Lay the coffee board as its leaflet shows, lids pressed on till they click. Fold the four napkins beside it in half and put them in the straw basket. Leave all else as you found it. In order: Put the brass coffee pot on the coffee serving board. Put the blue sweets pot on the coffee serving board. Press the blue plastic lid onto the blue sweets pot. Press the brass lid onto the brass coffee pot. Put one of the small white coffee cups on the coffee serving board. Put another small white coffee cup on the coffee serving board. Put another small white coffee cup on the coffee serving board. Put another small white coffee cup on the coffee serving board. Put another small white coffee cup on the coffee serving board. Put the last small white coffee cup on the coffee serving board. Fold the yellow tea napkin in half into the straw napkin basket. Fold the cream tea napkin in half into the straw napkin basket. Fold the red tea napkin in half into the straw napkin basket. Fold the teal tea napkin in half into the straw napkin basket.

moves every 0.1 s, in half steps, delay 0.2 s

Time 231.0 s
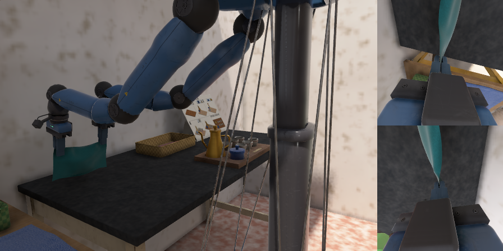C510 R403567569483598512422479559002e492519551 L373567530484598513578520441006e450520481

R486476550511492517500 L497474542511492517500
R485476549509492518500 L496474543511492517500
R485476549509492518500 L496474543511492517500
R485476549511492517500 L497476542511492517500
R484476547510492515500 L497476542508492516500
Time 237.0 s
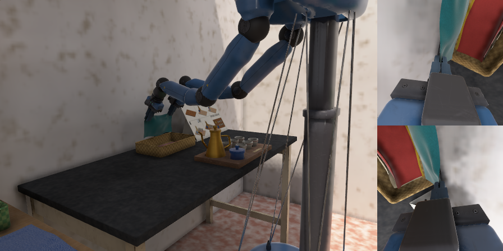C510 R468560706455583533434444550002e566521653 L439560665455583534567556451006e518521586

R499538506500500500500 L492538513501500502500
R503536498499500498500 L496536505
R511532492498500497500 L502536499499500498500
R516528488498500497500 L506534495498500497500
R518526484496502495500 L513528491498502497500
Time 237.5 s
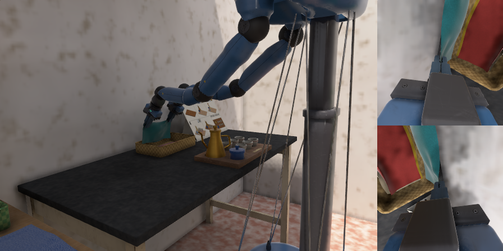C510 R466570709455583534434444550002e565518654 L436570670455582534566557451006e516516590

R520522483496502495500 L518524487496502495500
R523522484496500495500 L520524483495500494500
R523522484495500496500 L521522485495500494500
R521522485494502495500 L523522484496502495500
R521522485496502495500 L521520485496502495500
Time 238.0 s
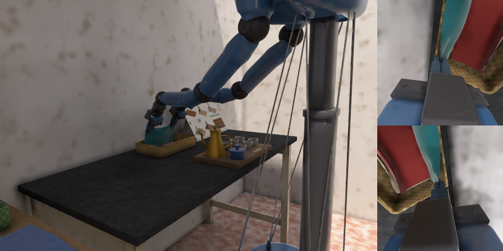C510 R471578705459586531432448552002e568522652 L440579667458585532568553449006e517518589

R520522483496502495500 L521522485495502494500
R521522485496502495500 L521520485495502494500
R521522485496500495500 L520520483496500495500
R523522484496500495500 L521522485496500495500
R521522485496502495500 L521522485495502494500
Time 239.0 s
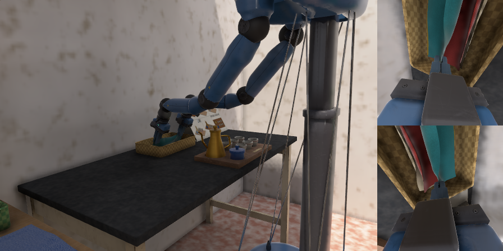C510 R483591696468591525429459557002e574528649 L451591659468591526572541443006e522525583

R520512483494502495500 L519510486494502492500
R518508487493502493500 L518506487494502492500
R513502491495502494500 L513502491496502495500
R508500494496502495500 L508500494498502497500
hold
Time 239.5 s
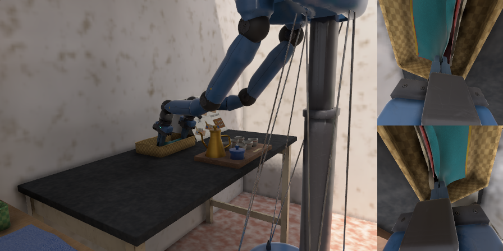C510 R489595692474594521427467560002e576530647 L457595655475594521573533440006e523526582

hold
hold
R502500499 L502500499
R503500498499498498500 L505500496499498498500
R503500498 L506502495
R503500498498498497500 L508502494499498498500
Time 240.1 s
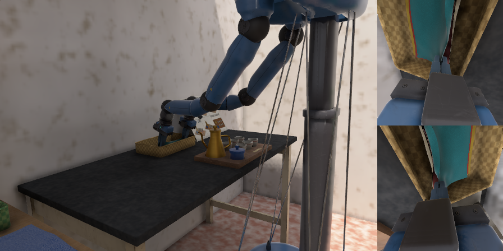C510 R490595691476595519427469561002e576530647 L458595654476595520573531439006e523527582

R505502496496496495500 L510504493498496497500
R505500496496496495500 L510504493498496497500
R505500496 L508502494
L505500496
L502498499500498500500
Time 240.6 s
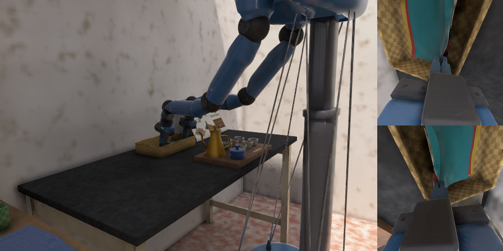C510 R491595691479596517424473560002e575529648 L460596652478596518575528441006e524527581

hold
hold
R500500500500500500519 L500500500500500500515
hold
hold
hold
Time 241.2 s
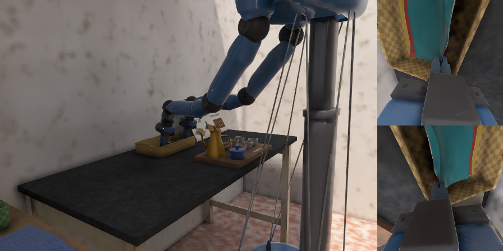C510 R491595690479596516424474560002e575529648 L461596652478596518576528442006e525528581

hold
hold
hold
hold
R502494499 L502494499
R502488499499498498500 L502488499
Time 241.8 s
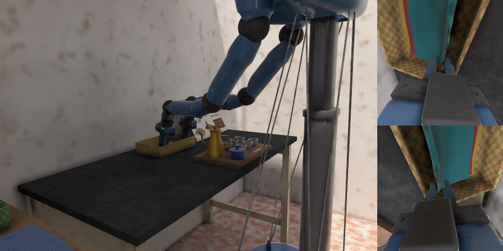C510 R491595690479596516424474560021e575529648 L461596652478596518576528442021e525528581

R502480499 L502478499499500498500
R500470500 L503470498498500497500
R502468499 L503466498
R502466499499498498500 L503466498499498498500
R503466498 L503466498
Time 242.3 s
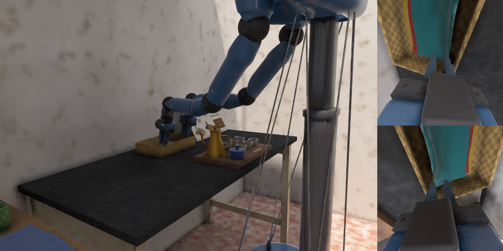C510 R491590690480597516424475559021e575529648 L461590651479596517576527441021e525528581

R503464498499500498514 L503464498497498500513
R508462494 L510462493
R511458492500498500532 L513460491499500498531
R518458487 L517458485
R521458485500500500529 L520456483499500498540
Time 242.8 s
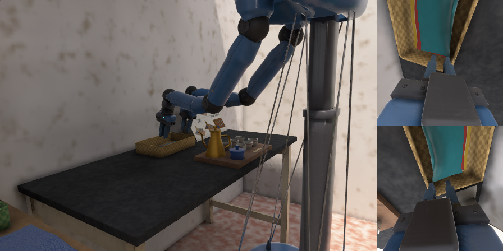C510 R492580689481597515423476559035e576530648 L463580650480597515578525442022e526529580

R523460484 L523458484500500500528
R521458485500500500521 L523458484500500500531
R521460485 L521460485
R519464486500500500509 L518462487500500500510
R512472489 L515472489
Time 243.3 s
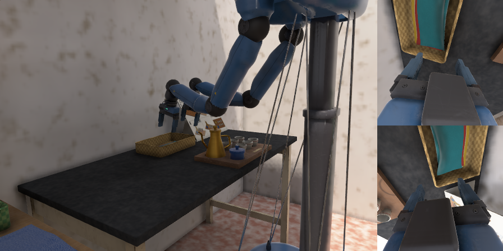C510 R498568685480597515423475558088e580533645 L468568646480597515578525442088e529532577

R507482493 L510482493
R505492496499500498500
hold
hold
hold
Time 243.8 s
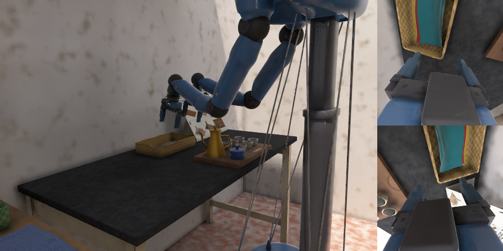C510 R501563683481597514423476558094e581534644 L471563644480597515578525442094e530533576

R497502500498504501500 L499498496
R492504499498510504496 L499498491
R486506498496520505500 L498500484499500498500
R483510497496526508493 L499500478
R480512497494530509500 L497500475
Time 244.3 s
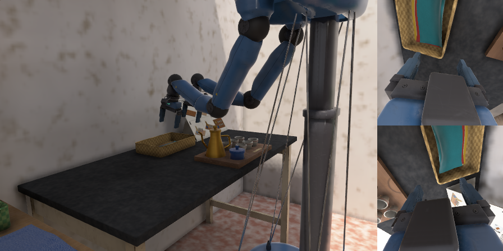C510 R500564683480597514426475563094e581533645 L471563642481597515578525442094e530533576

R478512496493532510496 L498500474
R478510496493532510500 L498498474499500498500
R480512497493532510497 L496498474
R479512498493530510500 L496500474
R479512498493530510497 L498500474
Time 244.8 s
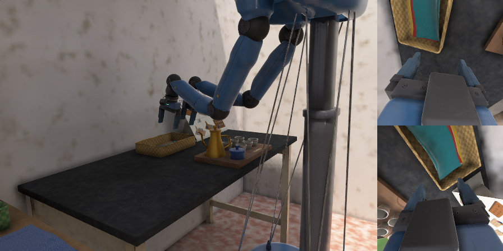C510 R494567682475596515451475583080e579533644 L470563636482597514578523442094e531535572

R479512498494532509500 L498500474499500498500
R480512497494532509497 L498500474
R479512498493532510500 L497500475
R479512498493532510496 L496500474
R479512498493530510500 L497500475499500498500
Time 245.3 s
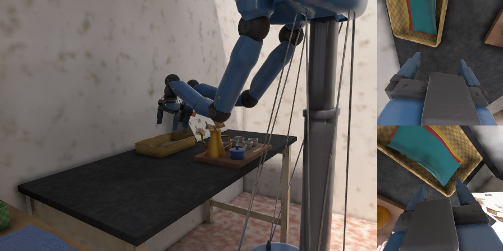C510 R488571682471594516481477595074e578532644 L469563628482597514578522442094e531537568

R479512498494530509497 L498498474
R479512498494532509500 L497498472
R480512497493532510497 L496500474499500498500
R480512497493532510500 L497500475
R479512498493532510497 L498500474
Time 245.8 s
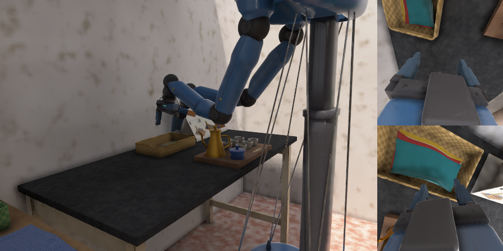C510 R482575681468593519513484598064e575531643 L468563621483598513578521441094e532538564

R480512500493530510500 L498500474497500500500
R480512500494530509496 L498500474
R482512498494532509500 L497500475
R483514497493532510500 L497498475
R483516497494528509500 L496498474499500498500
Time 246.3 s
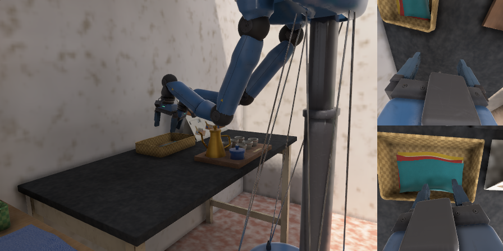C510 R476578681466591523543493590057e572529643 L468563614484598512578520441094e533539561

R484520499496522508500 L497500472
R486528501498514504500 L498500474
R488536501498504501497 L497500475
R491538501500500500497 L497498475499500498500
R494540502500500500497 L498500474
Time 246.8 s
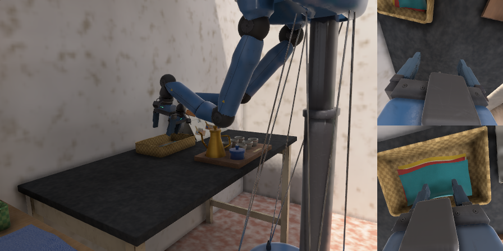C510 R471585681465590527561500580057e569526642 L467563607485598512579519441094e534540558

R493538500501500502497 L497500475
R496536501 L498500477
R497526500 L500500483
R497514500 L499500488
R498508501
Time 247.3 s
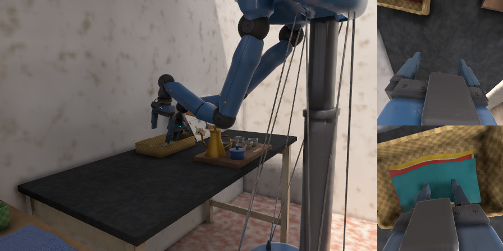C510 R470596681465590527560500580054e565522643 L466563600486598511579518441094e534541555

R500502500
hold
hold
R503500498499500498500
R505502496498500497500
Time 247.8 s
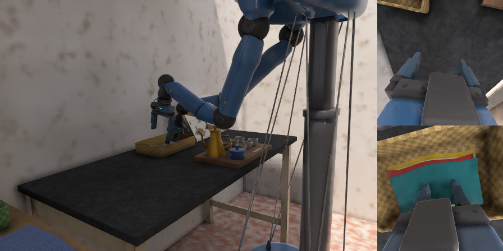C510 R469597681465590527560500580054e563521644 L466563599486598511579518441094e535541555

R510502493498500497500
R515502489496500495500
R519502486494500492500
R519502486491500491500
R518502484491500491500
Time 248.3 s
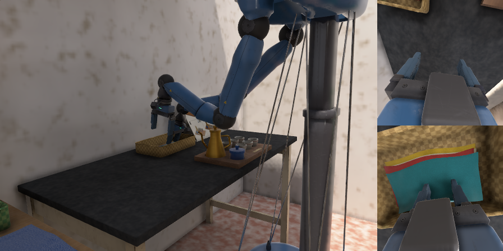C510 R472598679468592524560500580054e564522643 L465563599486598511579518441094e535541555

R518500487493500490500
R518500487493500490500
R516500488494500492500
R513502491495500494500
R508500494496500495500
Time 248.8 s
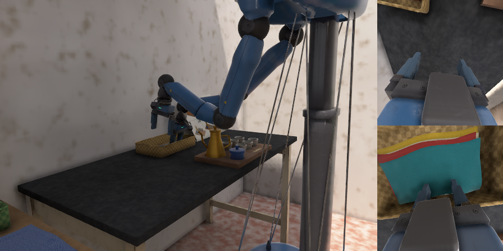C510 R477598675476596518561500580054e565523643 L465563599486598511579518441094e535541555

R505500496
hold
hold
hold
R500494500
R500486500
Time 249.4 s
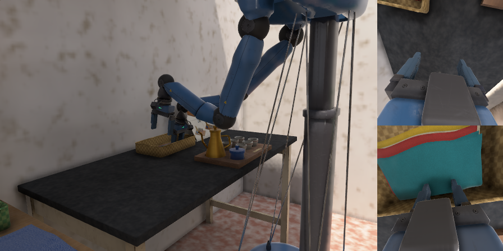C510 R478599674479597516561500580054e565523643 L466563599486598511579518441094e535541555

R500478500
R500472500
R500466500
R500464500501500502500
R498464501
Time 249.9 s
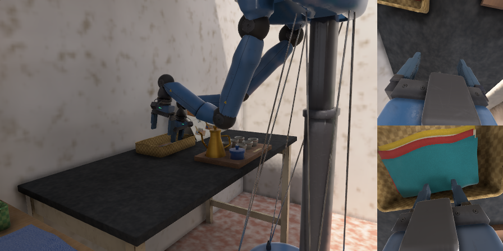C510 R478593674479596516561500580054e566524643 L466563599486598511579518441094e535541555

R498464501
R498466501
R500470500
R500476500
R500484500501500502500
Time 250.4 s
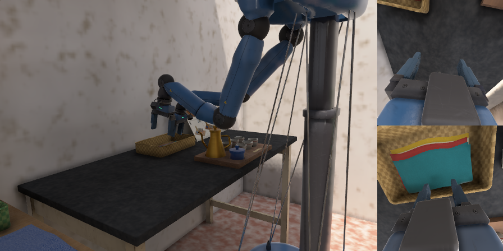C510 R478583674478596516561500580054e567525642 L466563599486598511579518441094e535541555

hold
hold
hold
R507494500500498500503
R516486501500496500505
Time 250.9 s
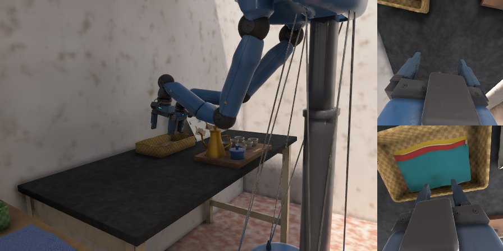C510 R478581674478596517561500580054e568525642 L466563599486598511579518441094e535541555

R530474503500494500500
R541464505501494502508 L502498499
R549464509501492502500
R551464513501492502503
R554470517500492500500
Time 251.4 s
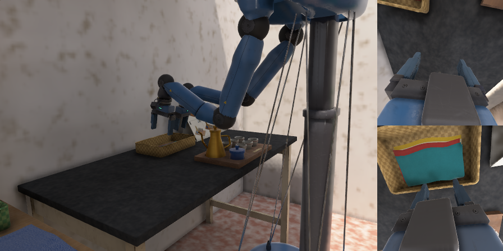C510 R485574675476596516557500582062e573530642 L466563599486598511579518441094e535541555

R558478525500492500504
R561488533501492502500
R563494539501492502503
R562496542500492500500
R562498542500492500504
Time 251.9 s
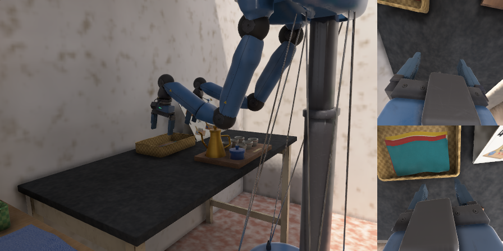C510 R501568682473595515550500587072e585536642 L466563599486598511579518441094e535541555

R561500540501494502500
R561500540501494502503
R562498542500492500500
R562498542502492499504
R562498542501492502500
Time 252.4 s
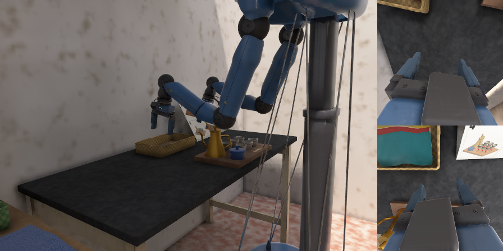C510 R519568693471595513543501590079e596540644 L466563599486598511579518441094e535541555

R562500542501494502503
R561498540501494502500
R561498540501492502504
R562498542500492500500
R562498542500494500503
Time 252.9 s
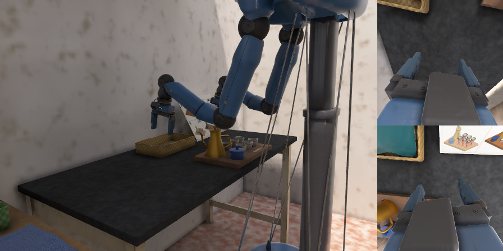C510 R536567705469594512537501593090e605543645 L466563599486598511579518441094e535541555

R560500538501494502500
R555500535503494500500
R542498527502496499500
R526498516500496500500
R511500509
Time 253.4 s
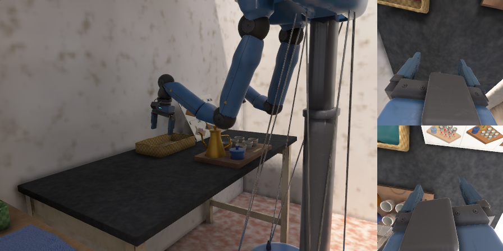C510 R552567715467594511530500595093e610543647 L466563599486598511579518441094e535541555

hold
hold
hold
hold
hold
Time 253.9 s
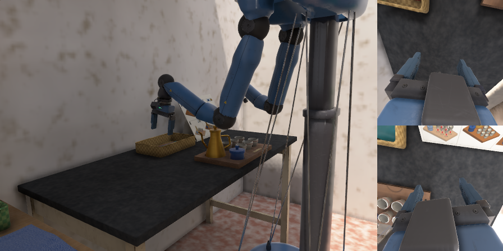C510 R554567717467594510529500596093e611543648 L466563599486598511579518441094e535541555

hold
hold
hold
hold
hold
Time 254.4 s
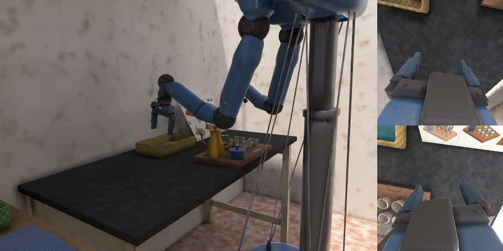C510 R554567717467594510529500596093e611543648 L466563599486598511579518441094e535541555

done
